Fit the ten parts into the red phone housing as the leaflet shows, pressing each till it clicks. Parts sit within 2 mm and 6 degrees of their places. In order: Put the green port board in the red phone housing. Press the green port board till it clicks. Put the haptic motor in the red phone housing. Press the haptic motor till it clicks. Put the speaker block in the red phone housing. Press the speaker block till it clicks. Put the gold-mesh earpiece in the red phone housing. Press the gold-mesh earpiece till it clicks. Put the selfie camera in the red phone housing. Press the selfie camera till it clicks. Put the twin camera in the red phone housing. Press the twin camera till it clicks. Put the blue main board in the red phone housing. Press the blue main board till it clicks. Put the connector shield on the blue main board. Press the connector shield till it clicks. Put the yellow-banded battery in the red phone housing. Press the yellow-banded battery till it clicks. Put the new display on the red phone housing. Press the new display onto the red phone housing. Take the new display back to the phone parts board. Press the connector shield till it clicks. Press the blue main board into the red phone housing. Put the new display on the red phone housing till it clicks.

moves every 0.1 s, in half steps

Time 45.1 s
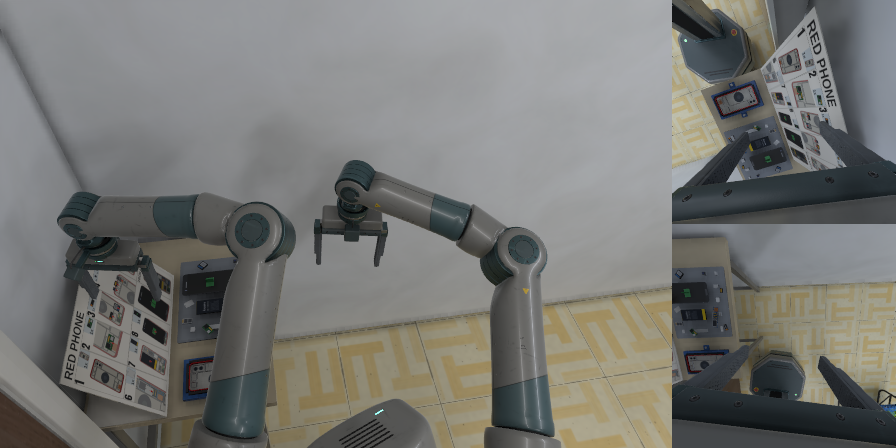C549 R514733428500600500600500498128e590679391 L390733401500600500400500502128e472655383

R502498498 L502498498
B502498500
B506492500
B513484500
B520476500
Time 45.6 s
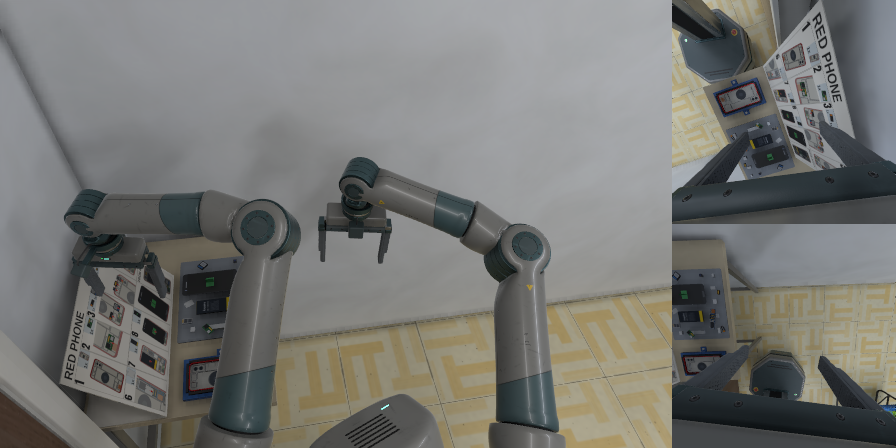C549 R518733431501600500600499498128e593679394 L394733404501600500400501502128e476656385

L508496501 B526469499
B531463499
B535458500
B539454500
B541450500
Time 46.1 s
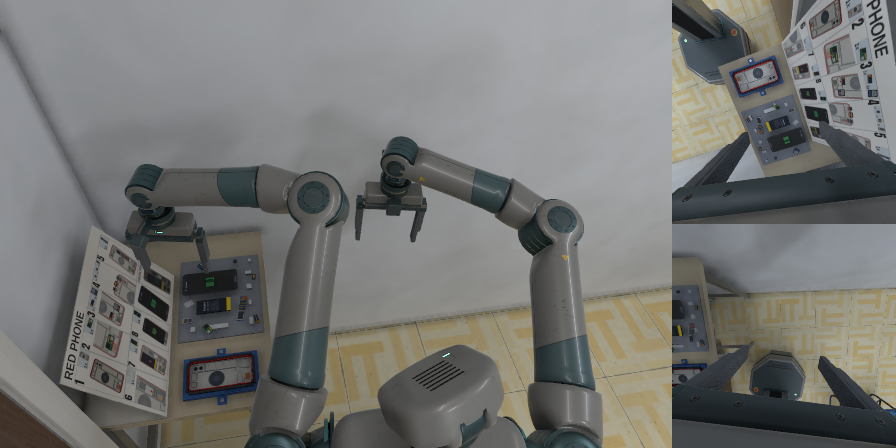C549 R541733449500600500600500498128e615679410 L417733423500600500400500502128e497655402

B543448499
B544447499
R503498496 B544448499
B542449500
B539452500
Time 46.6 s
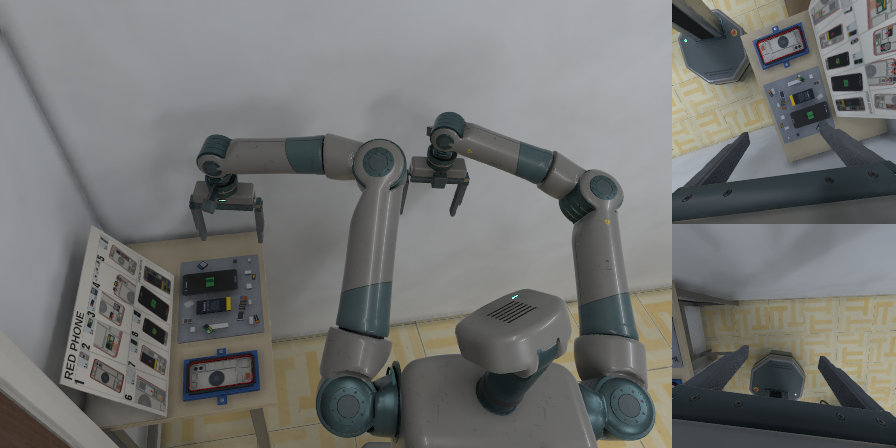C549 R570734472500600500600500498128e643679433 L446733446500600500400500503128e525655425

B536456499
B532461499
B527467500
B522474500
B516482499
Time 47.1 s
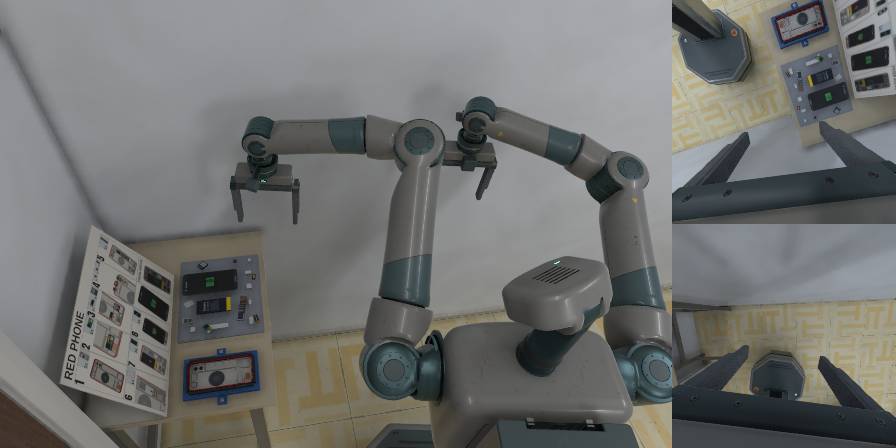C549 R590733486500600500600500497128e664679448 L465733460500600500400500503128e546655440

B509490500
hold
hold
hold
hold
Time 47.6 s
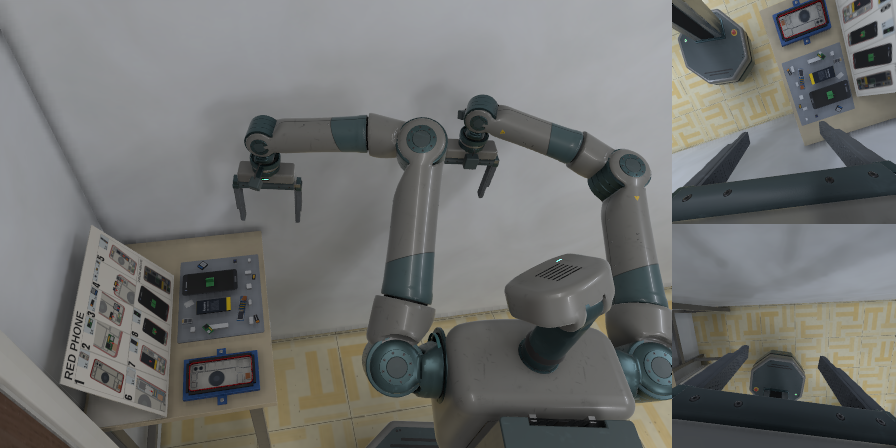C549 R590733487500600500600500497128e666679451 L465733461500600500400500503128e548655443

hold
hold
hold
hold
hold
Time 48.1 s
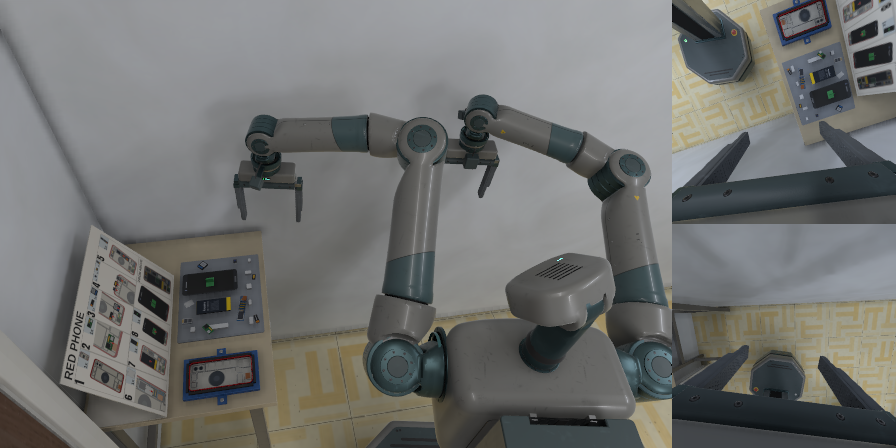C549 R591733487500600500600500497128e666679451 L466733461500600500400500503128e548655443

hold
hold
L495506491500502500460
L489516484500506500460
L473536469500514500460
L459554454500520500460
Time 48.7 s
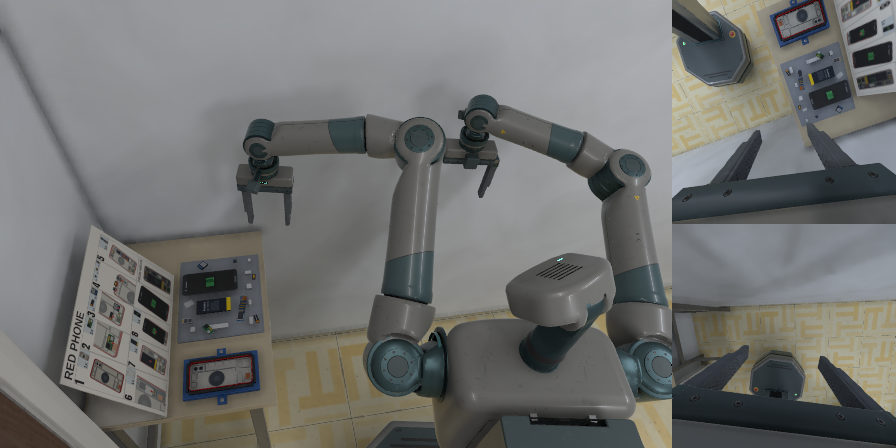C549 R591733488500600500600500497128e666679451 L464736459500600500400500506070e546656443

L444574439500528500468
L432590427500534500500e421512513
L425598420502536502500e407512510
L421602415502538502500e397516508
L422602413500538502500e389524507
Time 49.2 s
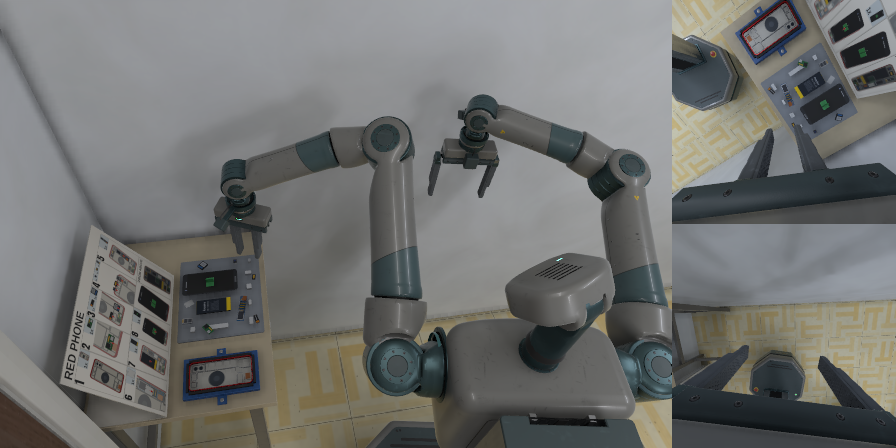C549 R590733488500600500600500497128e666679451 L450754445500600500404500529038e529657445

L423604416500538502500e382530502
L423604418500538502500
L423604416500538502500
L423600418500538502500
L427598420500538502500
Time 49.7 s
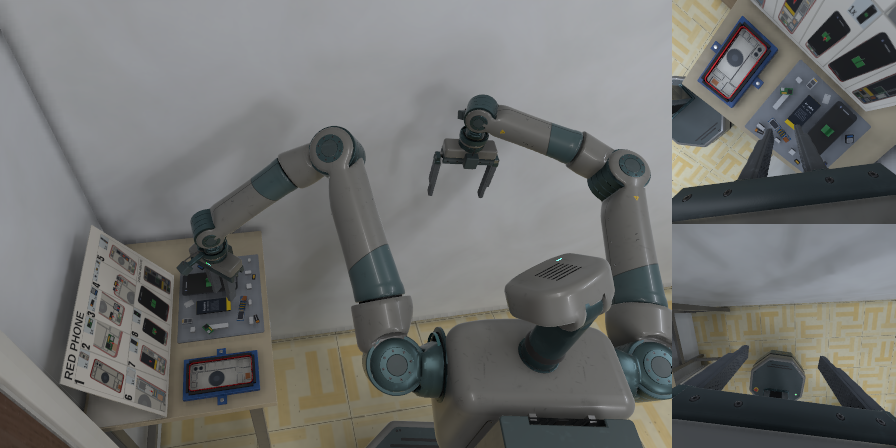C549 R590733488500600500600500497128e666679451 L433777428501600500416501554038e503664444

L435588430500532502500
L449576442502526502500
L464558459502518502500e434530482
L480540474e457522488
L490524488500506500500e478516496
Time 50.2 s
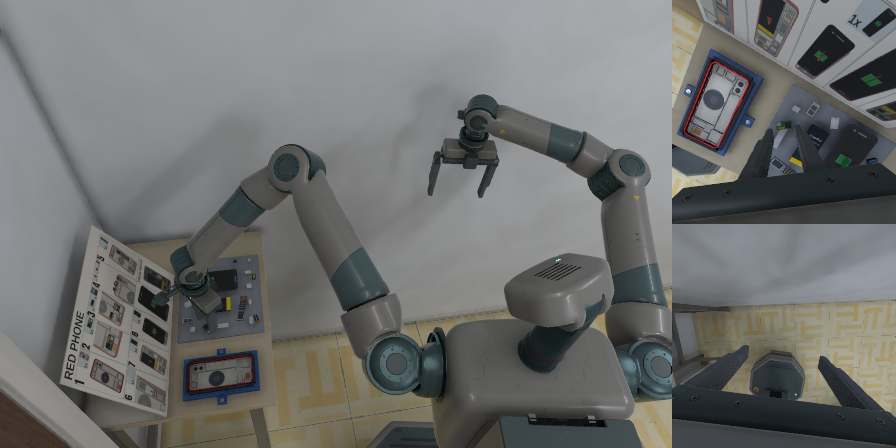C549 R590733488500600500600500497128e666679451 L423793417500600500427500569038e484671439

L499512494
L500506498
hold
hold
hold
hold
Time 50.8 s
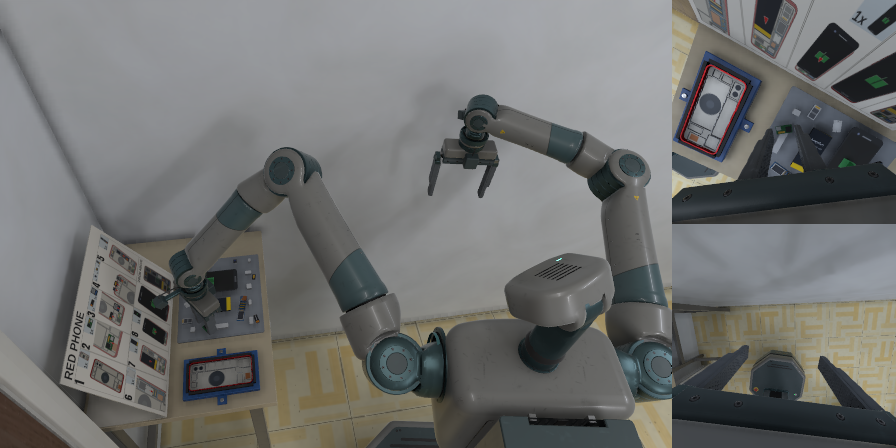C549 R590733488500600500600500497128e666679451 L422795416500600500428500569038e483673439

hold
L505496497
L505494497
hold
hold
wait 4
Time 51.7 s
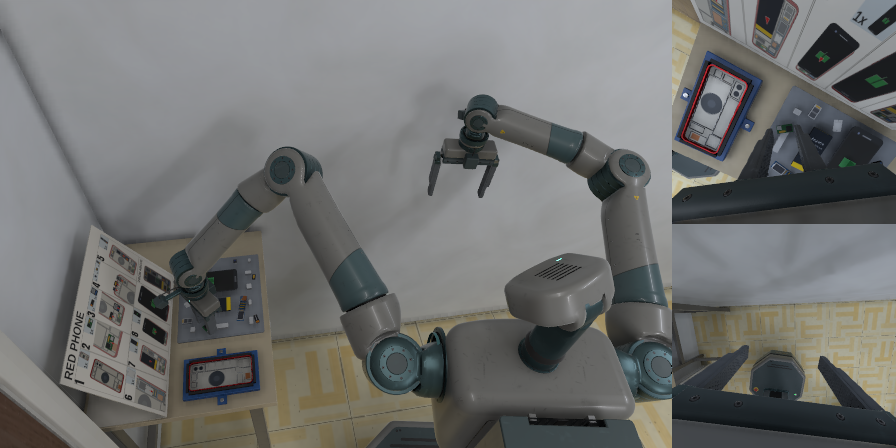C549 R590733488500600500600500497128e666679451 L422794416500600500428500569038e483672439

L502506498
L500516498
L500520498500498502500
L500520498
L502512498
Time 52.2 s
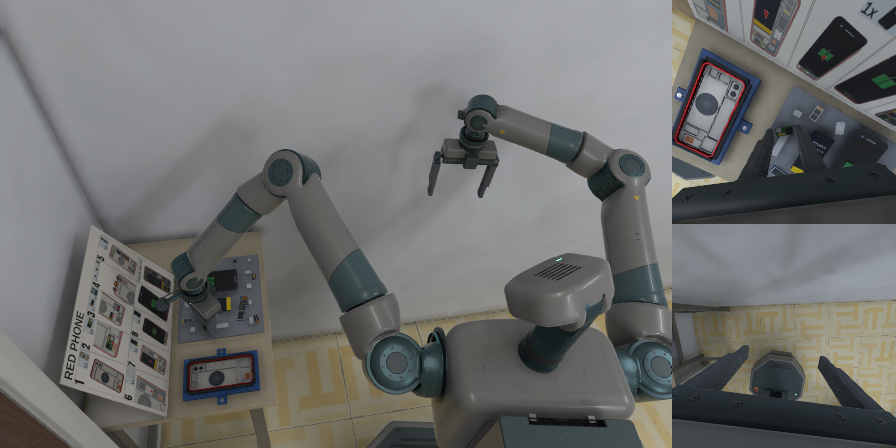C549 R590733488500600500600500497128e666679451 L422798416500600500427500569038e482674440

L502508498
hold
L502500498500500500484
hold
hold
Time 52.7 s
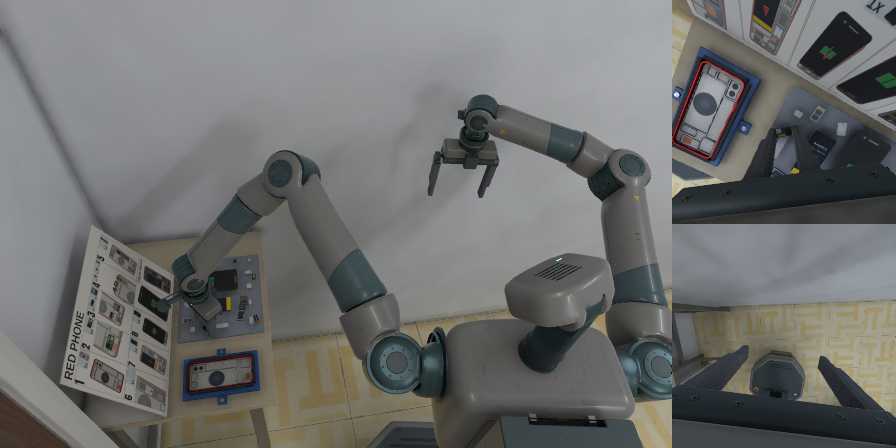C549 R590733488500600500600500497128e666679451 L422799416500600500427500569029e482675440

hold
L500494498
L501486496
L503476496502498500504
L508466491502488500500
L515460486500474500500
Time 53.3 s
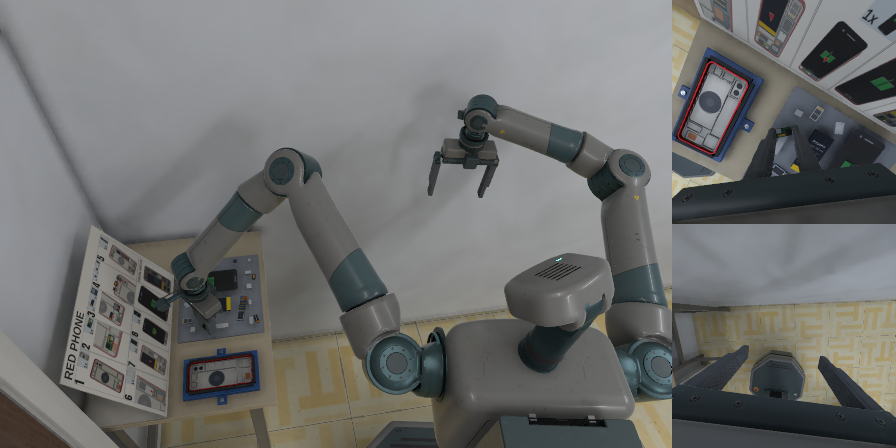C549 R590733488500600500600500497128e666679451 L423795416500600500425499566030e483673439

L522466477500452500500
L532476469500432500500
L539488460500414500500
L544494455500400500500e520504512
L547498451500394498500e515504509
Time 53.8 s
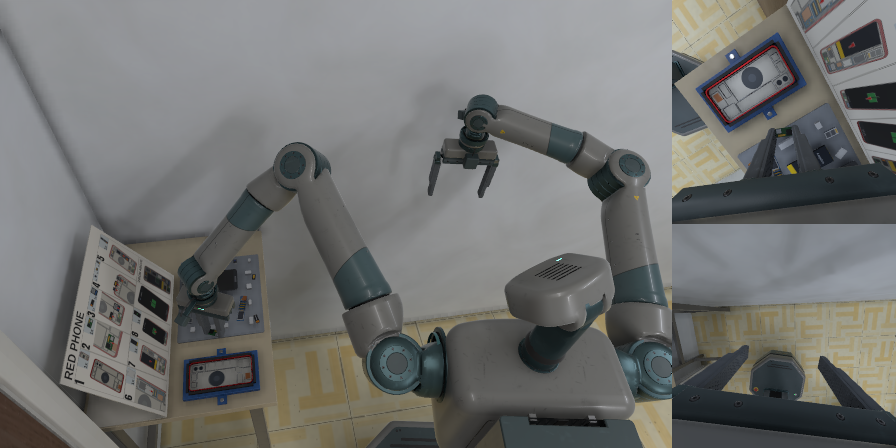C549 R590733488500600500600500497128e666679451 L430792409499600500401499516029e488671441

L547498449500390498500e513504508
L547498449500390498500e511506508
L549498450500390500500e511506508
L549498450500390500500e509504506
L549498450500390500500e506502503
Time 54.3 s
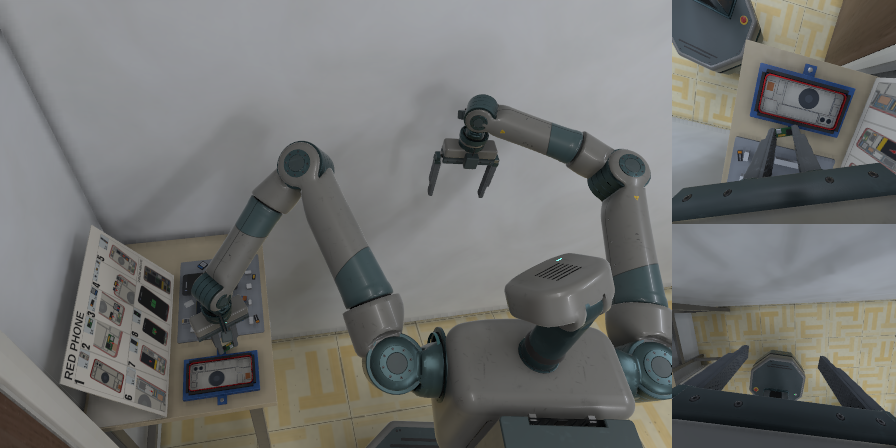C549 R590733488500600500600500497128e666679451 L440792399499600500420500440029e490671442

L547498449500390498500
L547498449500392498500
L547498449500394498500
L547500451500398500500e493494495
L542504459500410500500
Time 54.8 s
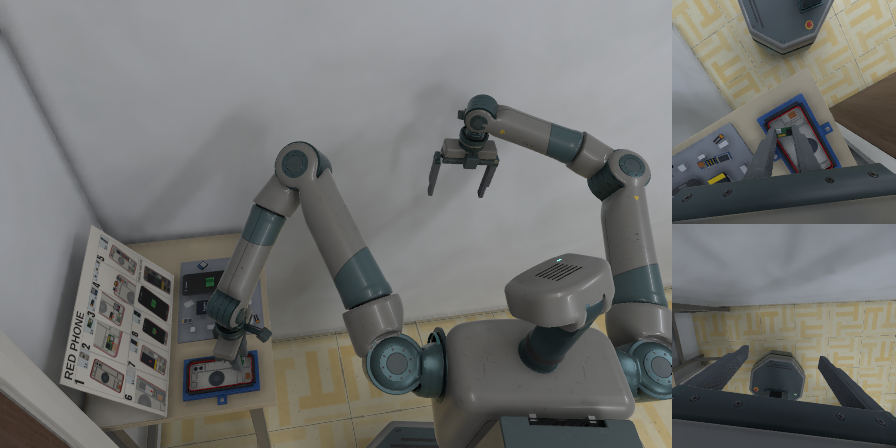C549 R590733488500600500600500497128e666679451 L449792389500600500485500401029e488671441

L534508465500426500500
L523512476500448498500
L515514484500468498500
L508514491
L505512497
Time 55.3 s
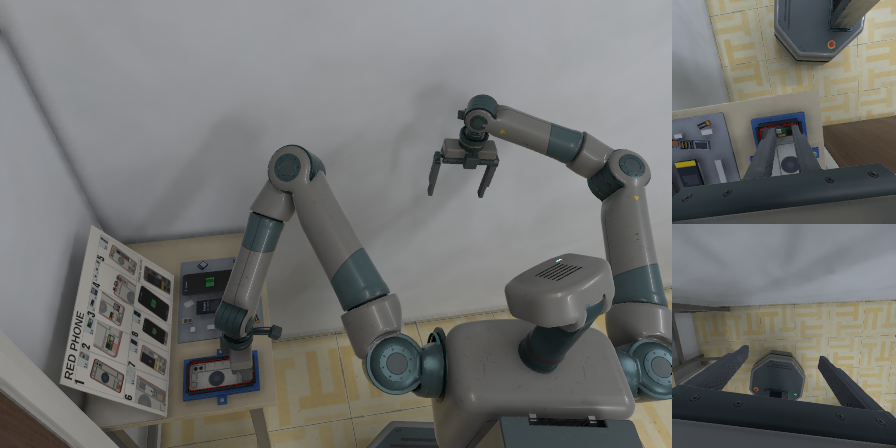C549 R590733488500600500600500497128e666679451 L453795385500600500516500401029e485672440

hold
hold
L502498498500500502500
hold
hold
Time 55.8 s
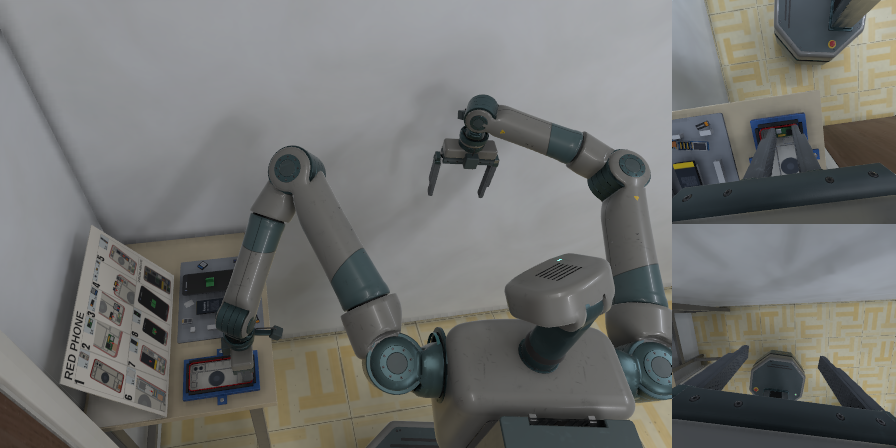C549 R590733488500600500600500497128e666679451 L453796385500600500516500401029e485673440

hold
L500498498
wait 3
L500502498
L498506498
L498508498
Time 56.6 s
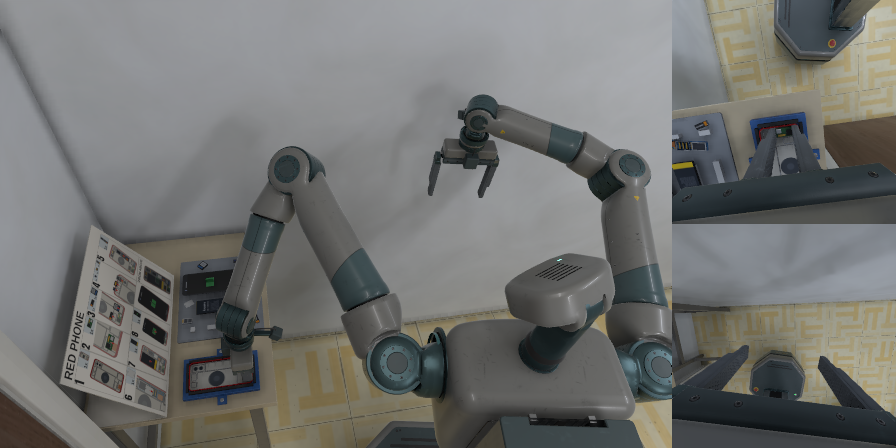C549 R590733488500600500600500497128e666679451 L453796385500600500516500401029e485674440

L498506498
hold
L502500498
hold
L502500498500502500510
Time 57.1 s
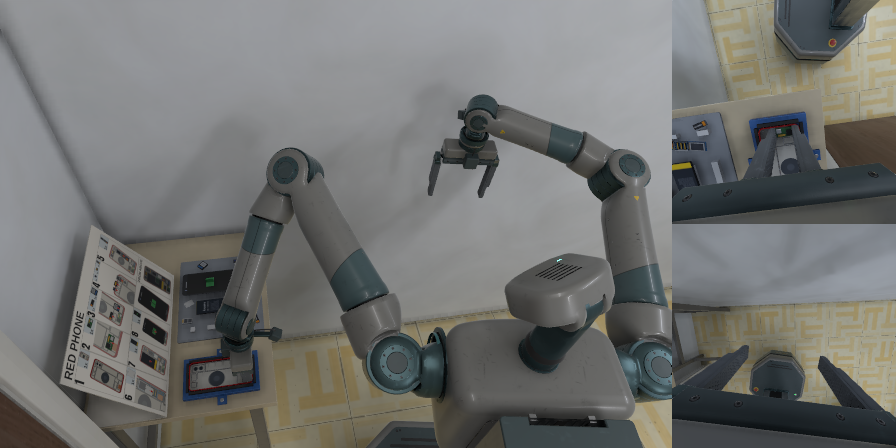C549 R590733488500600500600500497128e666679451 L452797385500600500516500401031e484674441

L502500498500502500503
hold
L503496496
L501494496
L499494496
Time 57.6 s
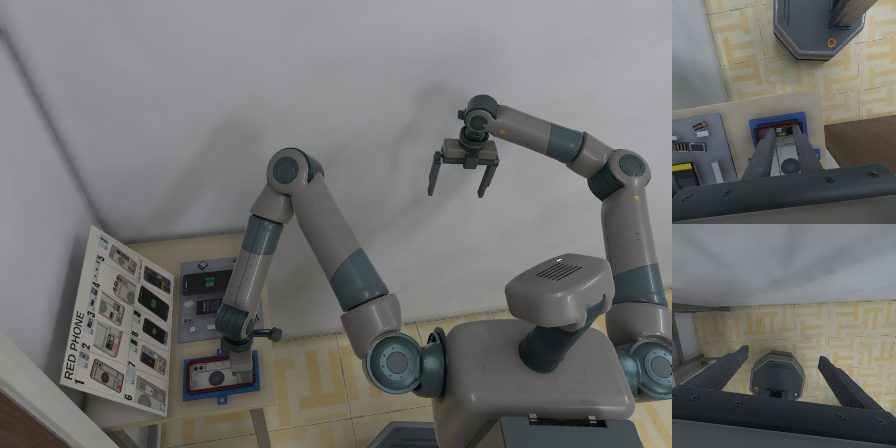C549 R590733488500600500600500497128e666679451 L452797385500600500515500401032e484675441

L497494495
L497496495
hold
hold
L500498498500500500468
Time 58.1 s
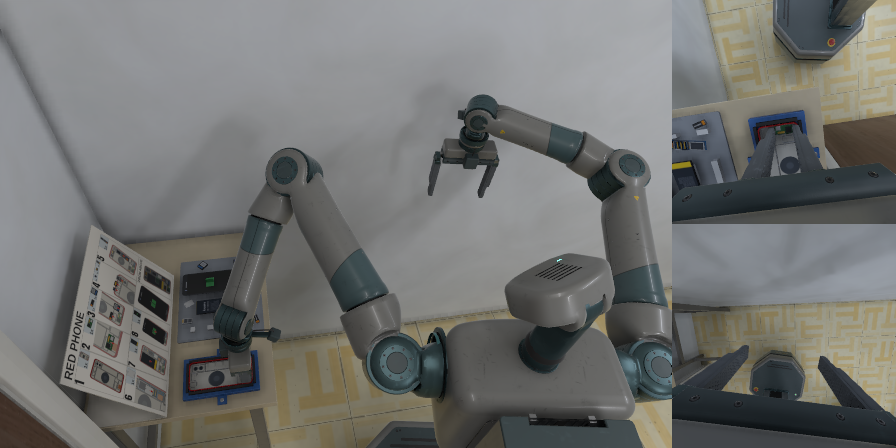C549 R590733488500600500600500497128e666679451 L452797384500600500515500401032e484674440

hold
hold
hold
hold
L502504498
L502510498
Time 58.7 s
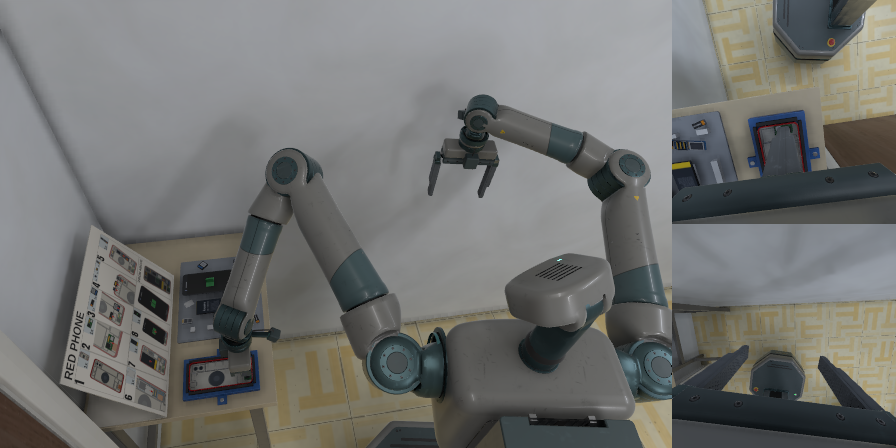C549 R590733488500600500600500497128e666679451 L452797385500600500515500401000e484674440

L502516498
L502518498
L502524498
L500526498
L500526498
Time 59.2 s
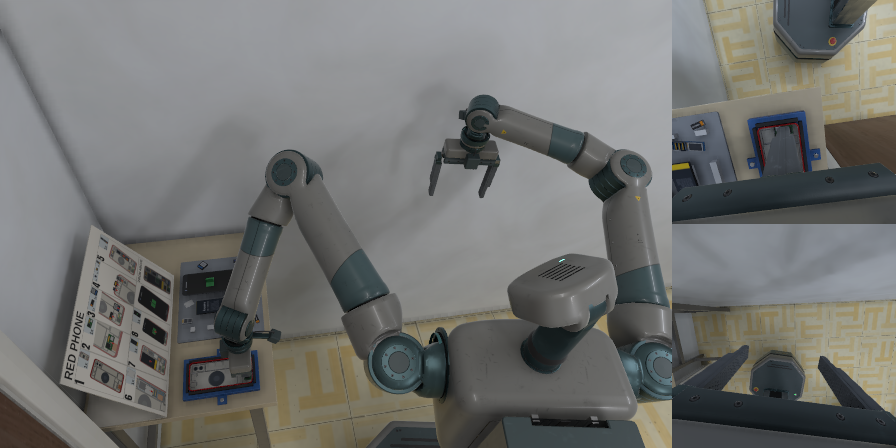C549 R591733487500600500600500497128e666679451 L452798385499600500515500401000e483676440

hold
hold
L502510498
L502496498
L502486498
L502478502500498500536
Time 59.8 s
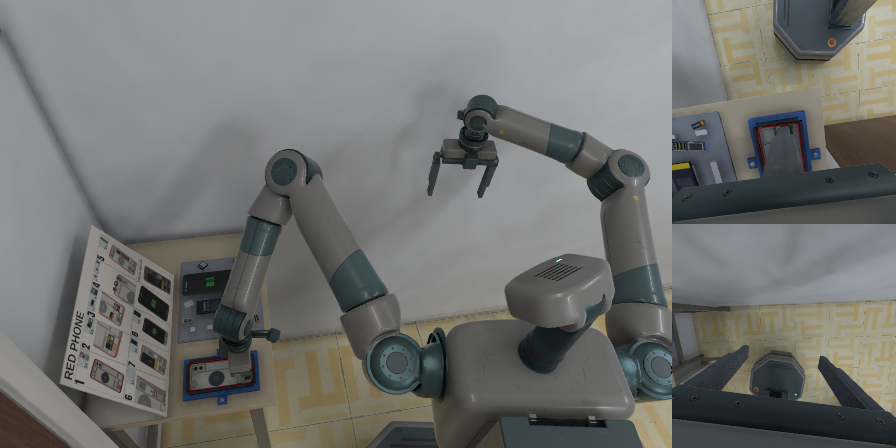C549 R590733488500600500600500497128e666680451 L451797385500600500515500401002e483675440

L503468517500496500500e530466503
L507464540500492500500e549458509
L509470577500486500500e576462519
L511480610500480500500e596472531
L512490638500476500500e611486538
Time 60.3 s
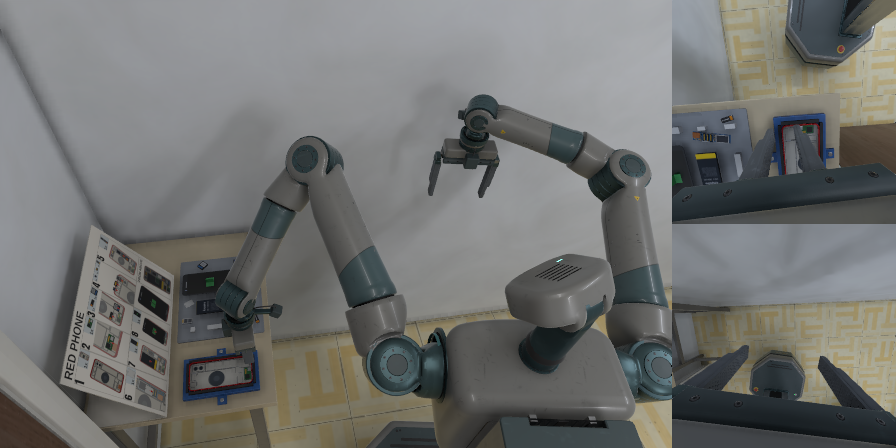C549 R591733487500600500600500497128e666679451 L453792399500600500524500403036e494668443

L514496651500474500500e611498538
L514504641500476500500e598512533
L512510616502478500500e578528532
L507518578502484500500e574570543
L506522548e574610552
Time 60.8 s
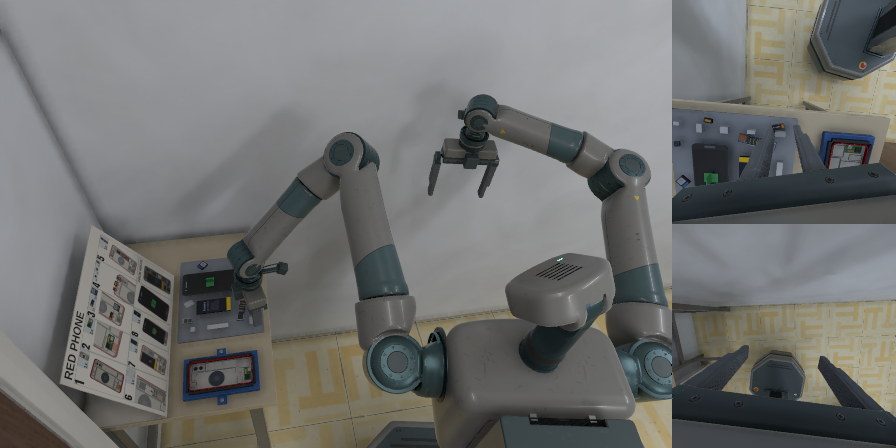C549 R590733487500600500600500497128e666679451 L454794424500600499539499408036e514672450

L504522523e558604543
L504516511e532568524
L502510502e507526507
Le502510502
hold
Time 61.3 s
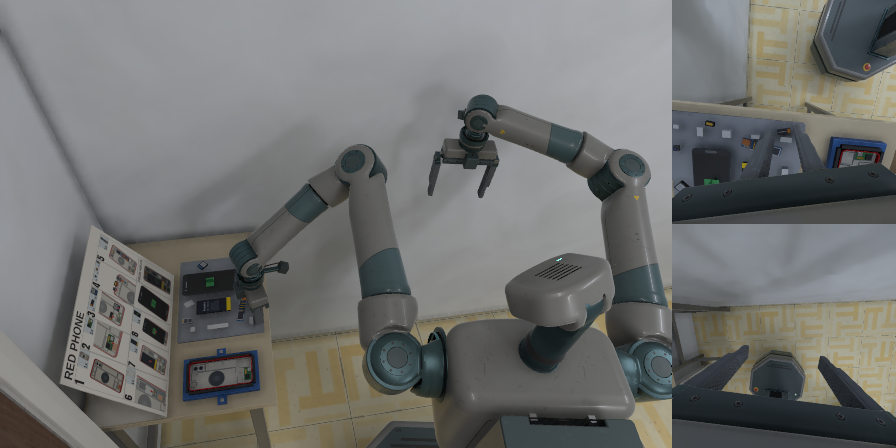C549 R590733487500600500600500497128e666679451 L455797426500600500540500408036e520685455

hold
hold
hold
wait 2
L500490498e497482495
L502480498e495470491
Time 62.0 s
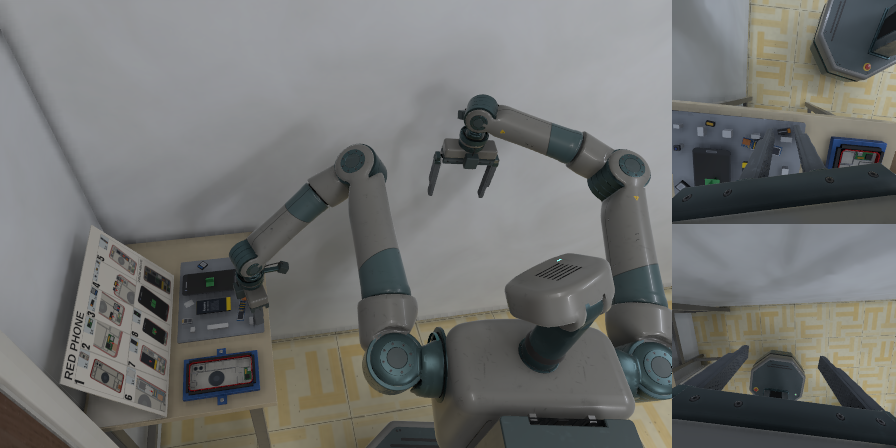C549 R590733488500600500600500497128e666679451 L455796426500600500540500408036e520684455

L503474496e512490500
L503478496e519510505
Le517518507
hold
hold
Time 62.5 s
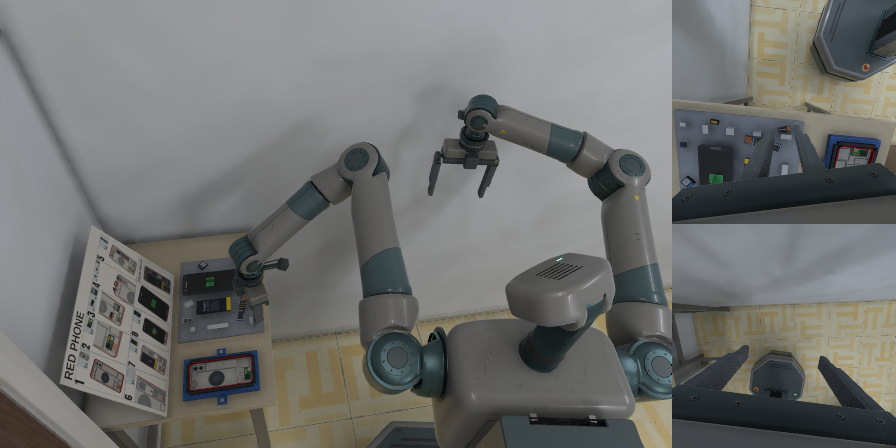C549 R591733488500600500600500497128e666679451 L455793426500600500540500408036e522683455

hold
hold
hold
L502514498
L502528498
L502536498
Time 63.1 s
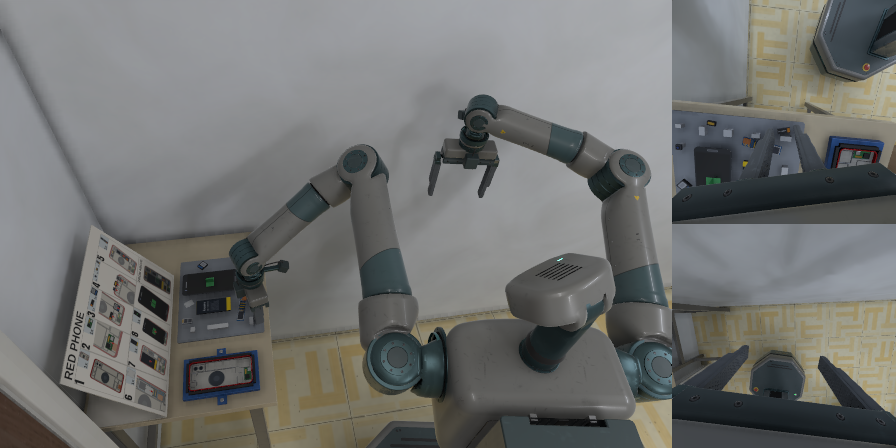C549 R590733488500600500600500497128e666679451 L455797426500600500540500408036e521685456

L500534498
L500524498
L502514498
hold
L502500498
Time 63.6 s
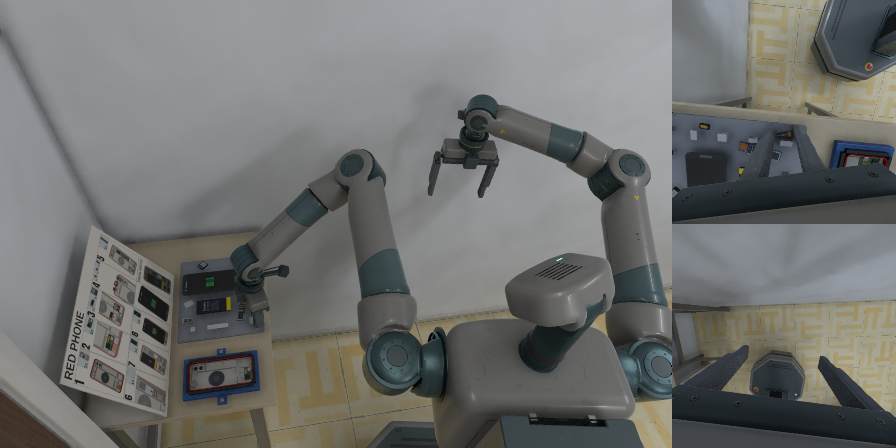C549 R590733488500600500600500497128e666679451 L455801426500600500540500408036e520689456

hold
L500498498502500500484
hold
hold
hold
L502492498
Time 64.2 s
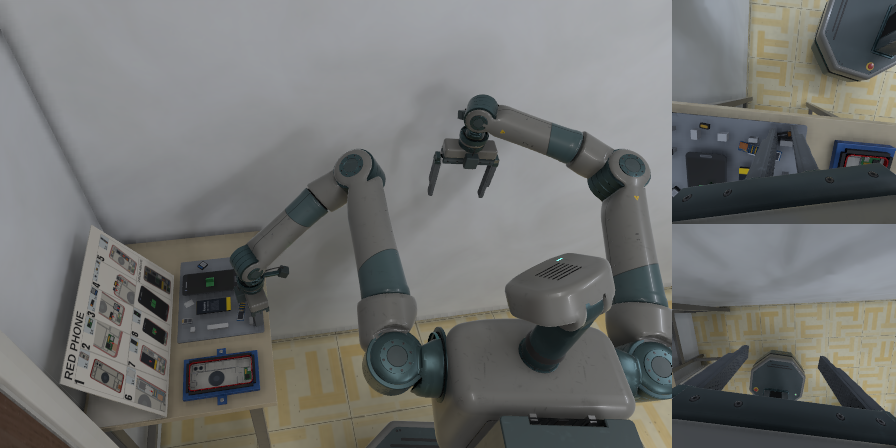C549 R590733488500600500600500497128e666679451 L455801426500600501540501408025e520689456

L502482498
L502472498
L503468496
L500466488500502500500
L499464473498504500500
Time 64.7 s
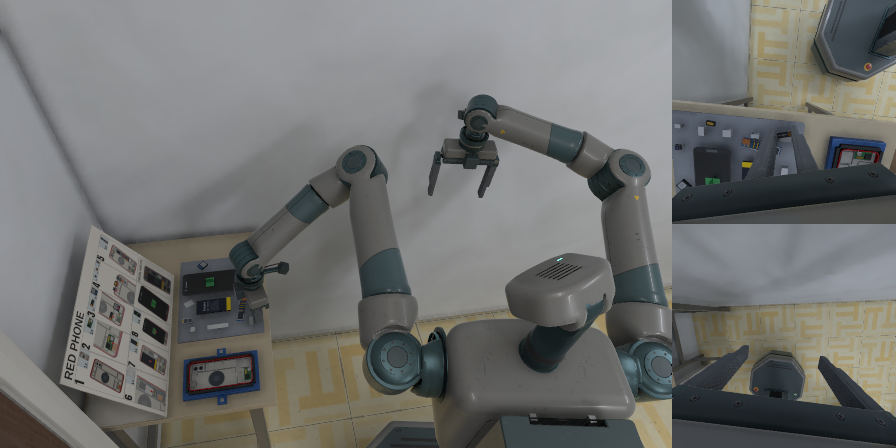C549 R590733488500600500600500497128e666679451 L455796425500600501539501408025e521686456

L494466450498508500500
L491474423500512500500
L487484398500516500500e437488487
L483492377500518500500e416496483
L483498367500520500500e402504479
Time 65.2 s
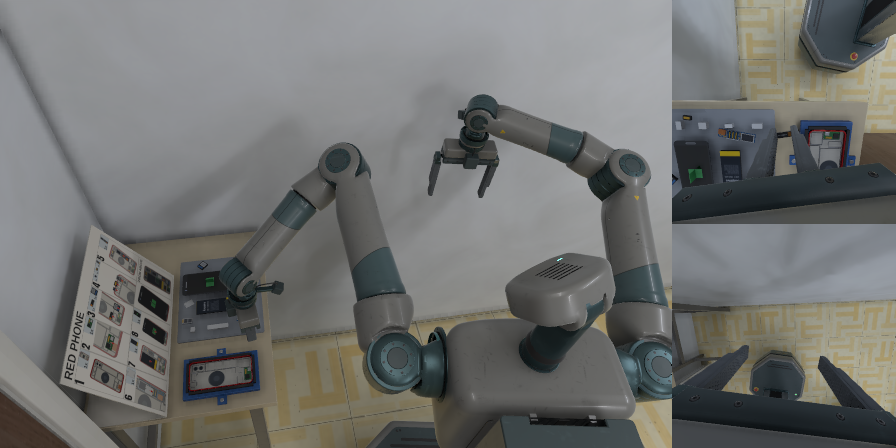C549 R590733488500600500600500497128e666679451 L452792407500600501530501404025e511682453

L481500363500520502500e395514474
L486502374498520502500e402518471
L486504392498516502500e413522473
L492510419498512500500
L495514446498508500500
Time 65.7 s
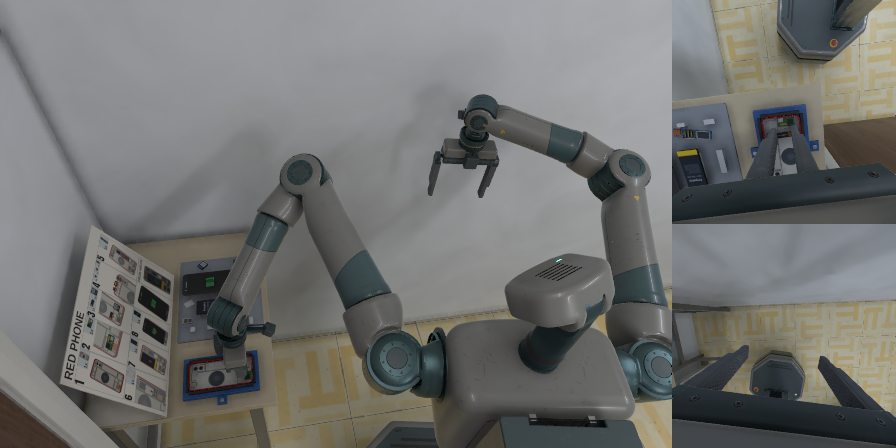C549 R590733487500600500600500497128e666679451 L449793384500600501518501402025e490685447

L499516469
L500512486
L501508494
hold
hold
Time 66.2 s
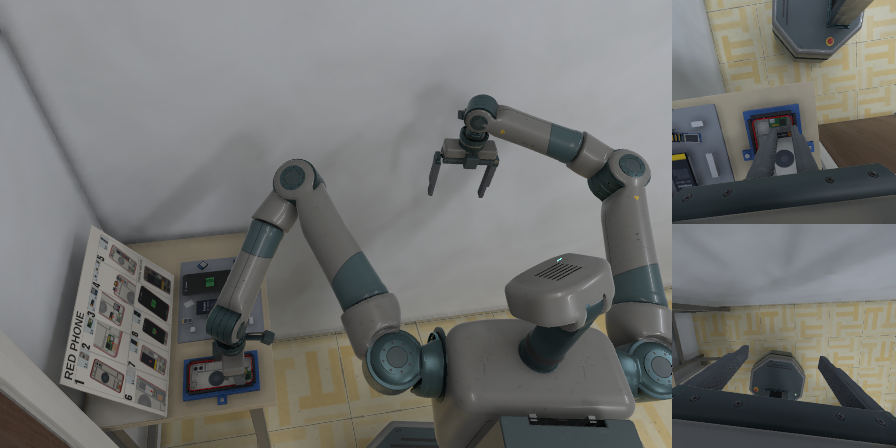C549 R590733488500600500600500497128e666679451 L448796382500600500517500401025e486688446

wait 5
L502502498502502500500
L502504498
L503506496
L503504496500502500500
L502504498
